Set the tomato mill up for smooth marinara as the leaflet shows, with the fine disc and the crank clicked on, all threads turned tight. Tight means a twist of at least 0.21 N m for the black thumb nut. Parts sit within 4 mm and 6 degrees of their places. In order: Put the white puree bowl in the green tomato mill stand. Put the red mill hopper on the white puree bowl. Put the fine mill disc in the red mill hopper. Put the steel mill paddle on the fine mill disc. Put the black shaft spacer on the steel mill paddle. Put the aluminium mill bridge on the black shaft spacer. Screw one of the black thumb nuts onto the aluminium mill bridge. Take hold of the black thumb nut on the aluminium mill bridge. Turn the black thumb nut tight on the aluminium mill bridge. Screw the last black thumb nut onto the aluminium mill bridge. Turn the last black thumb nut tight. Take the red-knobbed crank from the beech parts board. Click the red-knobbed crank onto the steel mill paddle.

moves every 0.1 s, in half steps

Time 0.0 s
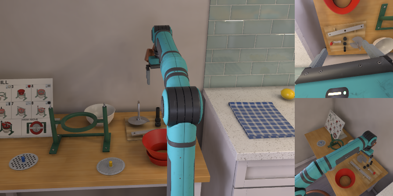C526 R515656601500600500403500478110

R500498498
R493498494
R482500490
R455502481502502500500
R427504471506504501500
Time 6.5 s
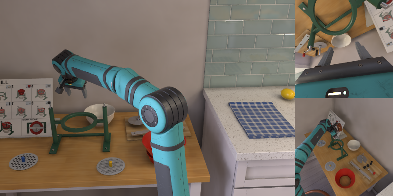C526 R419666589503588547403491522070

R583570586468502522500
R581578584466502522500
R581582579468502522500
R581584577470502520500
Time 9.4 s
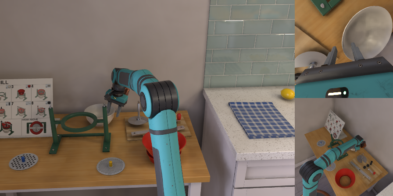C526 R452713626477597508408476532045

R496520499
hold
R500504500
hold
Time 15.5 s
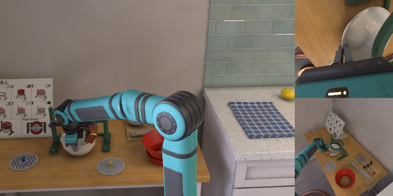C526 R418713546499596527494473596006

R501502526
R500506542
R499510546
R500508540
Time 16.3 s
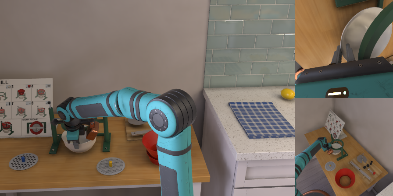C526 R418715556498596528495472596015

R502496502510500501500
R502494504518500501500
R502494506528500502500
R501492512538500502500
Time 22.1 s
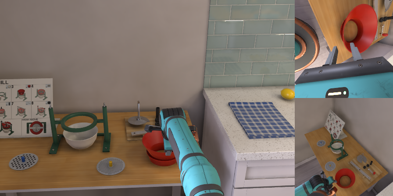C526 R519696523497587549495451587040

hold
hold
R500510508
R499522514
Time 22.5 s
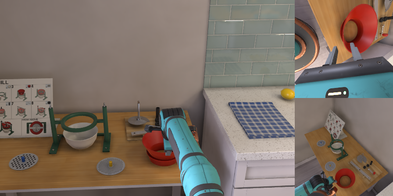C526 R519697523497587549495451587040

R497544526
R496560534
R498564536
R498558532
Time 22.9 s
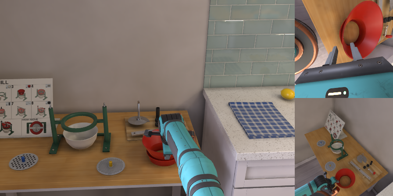C526 R519705528497587549495451587040

R499540522
R499528514
hold
hold
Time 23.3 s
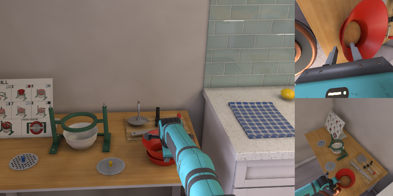C526 R519711531497587549495451587040

hold
R500500500500500500460
hold
hold
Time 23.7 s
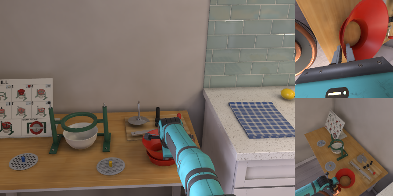C526 R519711531497587549495451587004

R500498500
hold
hold
R500486500
R500472500
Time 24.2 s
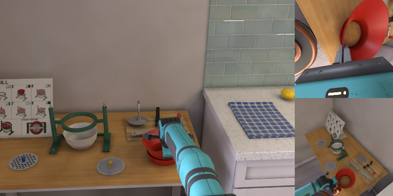C526 R519710531497588548495452587002

R496446502
R490422503
R474398507
R455380512
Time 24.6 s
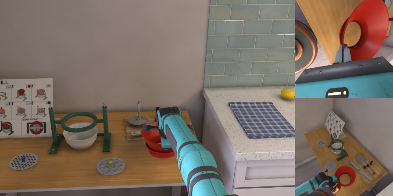C526 R517698531498588548495452588002

R437374517
R425376520
R415382524
R409388525
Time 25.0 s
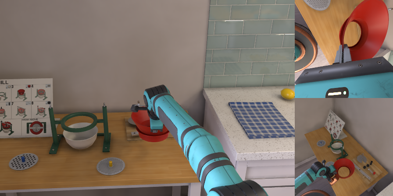C526 R505679535498588548495452588002

R400394527
R396400529
R390406530
R386410532
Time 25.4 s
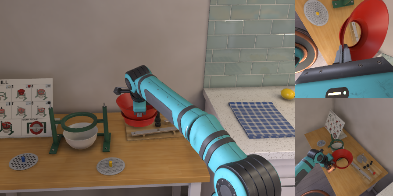C526 R488663539498588548495452588002

R380418532
R378424532500498500500
R374432533
R372440535
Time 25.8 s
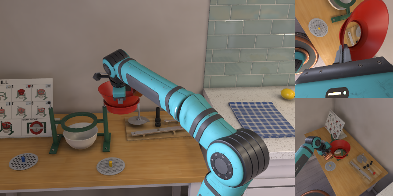C526 R469651545498588548495452588002

R368450536
R366460536
R362474536
R361490538
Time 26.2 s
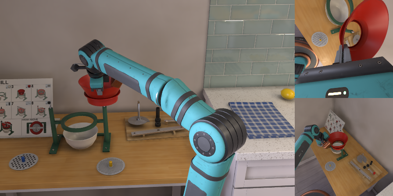C526 R447645551498588547495453588002

R363512538
R370532536
R382558533
R400582528502500500500
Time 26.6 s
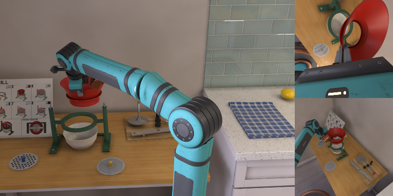C526 R426651557498588548495452588002

R431596520
R459600511
R484588503
R496570500
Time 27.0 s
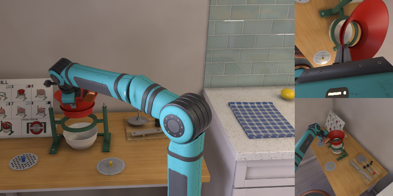C526 R418667559498588548495452588002

R500548498
R502530498
hold
hold
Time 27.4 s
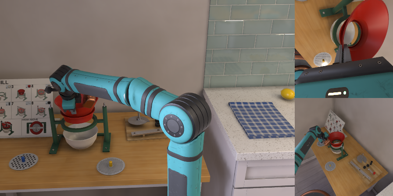C526 R418672559498588548495452588002

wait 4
R504494496
hold
hold
R504504498502500500500
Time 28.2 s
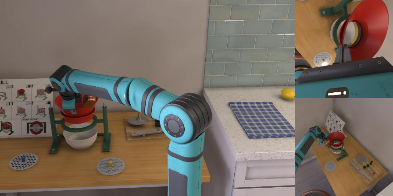C526 R418672559498588548495452588002

R502514498
R502526498
R502534498
R502540498502500500500
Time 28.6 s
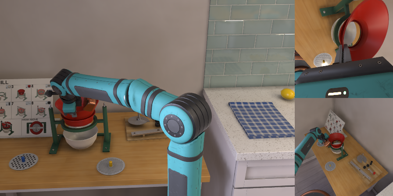C526 R418676559498588548494452588002

R502542498
R502538498
R502534498
R502526498
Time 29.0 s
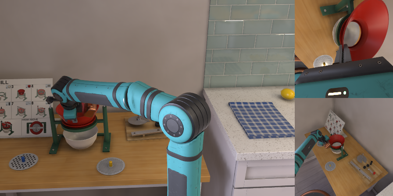C526 R418683559498588548494452587002

R504516498
hold
R504500498
R502498498
hold
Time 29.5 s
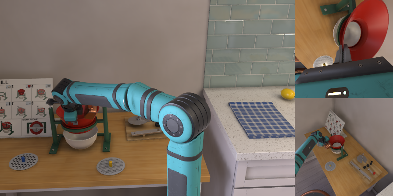C526 R418686559498588548494452587002

hold
hold
R502496500500500500523
hold
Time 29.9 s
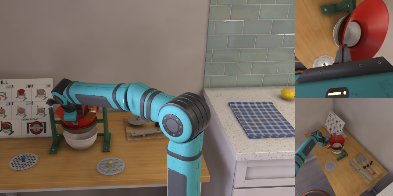C526 R418686559498588548494452587006

hold
R502498498
hold
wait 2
R502488494
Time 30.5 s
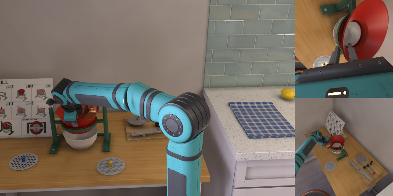C526 R418686559498588548494452587025

R503476486
R504456476
R506442466500498500500
R513444457498492498500
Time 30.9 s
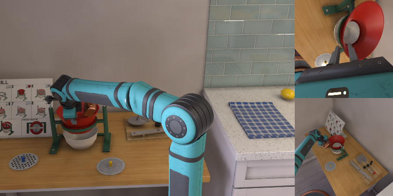C526 R418680555498588548494452587025

R524458447494480496500
R545484433487462491500
R565510420481446488515
R580542422477430482500
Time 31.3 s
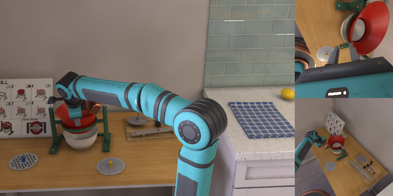C526 R425678545493591541473459587040

R588568430475420477500
R590590448475412469500
R590600461479410467500
R588604471483410464500
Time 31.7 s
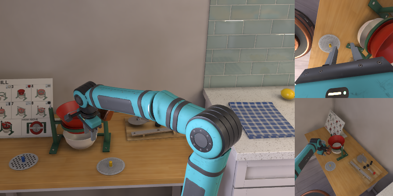C526 R439692536493597525430477568040

R588606477488414465500
R582600483493424467500
R575592487498434471500
R560574490500452478500
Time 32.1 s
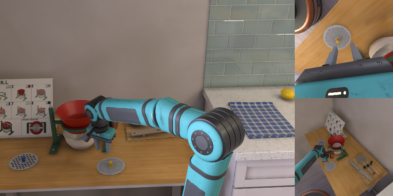C526 R452708534501598520406494533040

R546554493500466485500
R530534495501480491500
R520520497
R510510498501496498500
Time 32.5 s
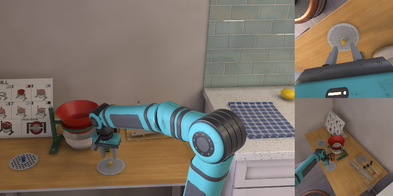C526 R457714533504598520402499521040

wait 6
R500498498
hold
hold
R500506500
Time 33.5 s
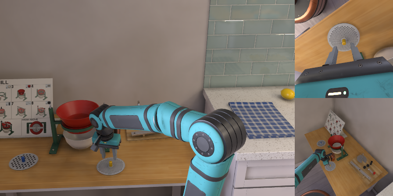C526 R457715533504598520402500521040

R500516502
R501534506
R502546508
R504548509
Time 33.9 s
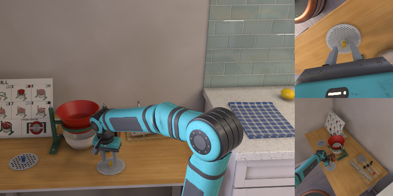C526 R457721534504598520402500521040

R504542507
R503530505
R500518502
hold
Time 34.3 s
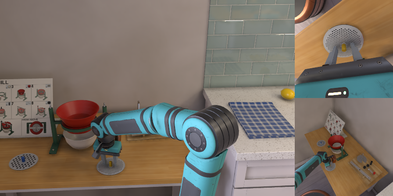C526 R458726535504598520402500521040

R500502500
hold
R502498500500500500460
hold
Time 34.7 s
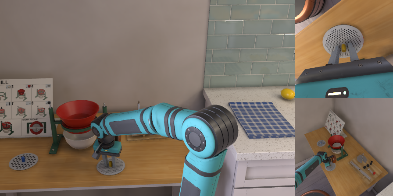C526 R458726535504598520402500521017

hold
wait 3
R502484498
R502468498
R500438498
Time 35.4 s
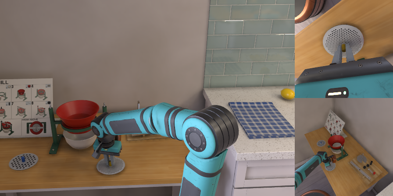C526 R458725535504598520402500521013

R500410500
R498382502
R495364505
R490354510
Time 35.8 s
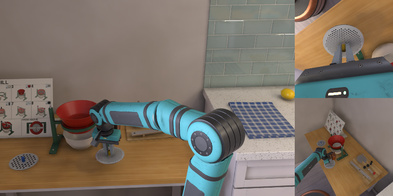C526 R457708536504598520402500521013

R485352515
R476354523
R468358533
R455368546
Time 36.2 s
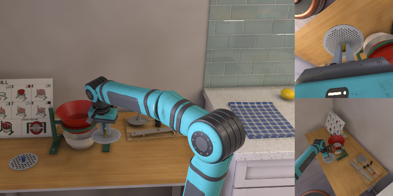C526 R454685539504598520402500521013

R443378559
R430398574
R420416586
R412440596
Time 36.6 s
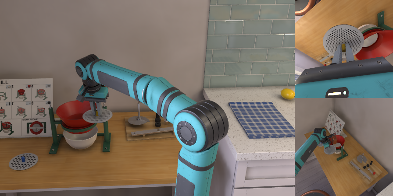C526 R445669548504598520402500521013

R405460604
R404484606
R404508606
R413540598
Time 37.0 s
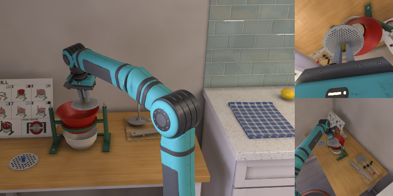C526 R428663567504598520402500521013

R426566585
R447590560
R469598537
R487590517
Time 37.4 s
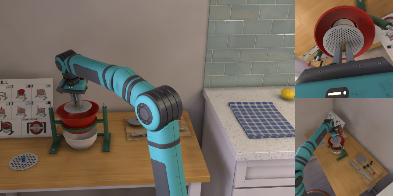C526 R418676579505598520402500521013

R497574505
R502550500
R503532497
hold
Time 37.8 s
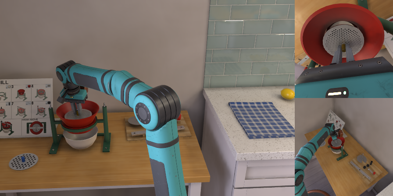C526 R417686580504598520402500521013

hold
hold
R502498500
hold
hold
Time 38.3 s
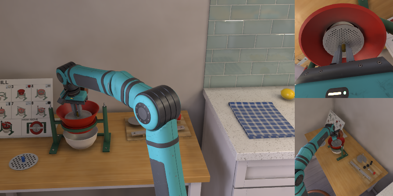C526 R417687580504598520402500521013

R502508498
R502520498
R502536498
R502544500
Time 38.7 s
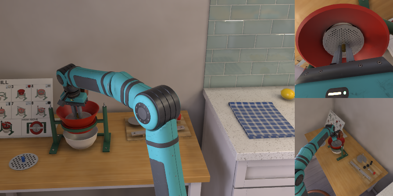C526 R417690580504598520402500521013

R502548500
R504546499
R502536500
R503524497
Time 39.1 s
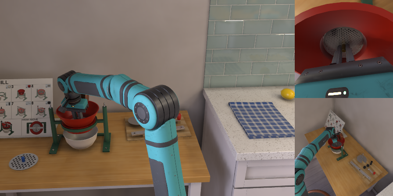C526 R417698580504598520402500521013

R502512498500500500500
hold
hold
hold
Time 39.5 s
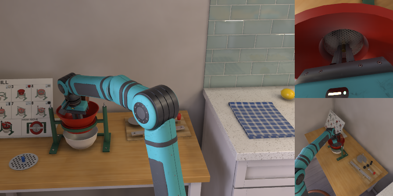C526 R417700580505598520402500521013

R502498500500500500517
hold
hold
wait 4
R501484496
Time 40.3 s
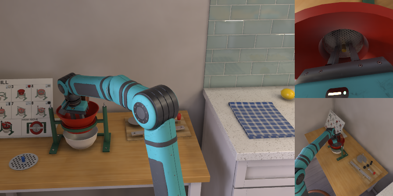C526 R417700580505598520402500521030

R501470494
R502442489
R506420491
R521398502498502500500
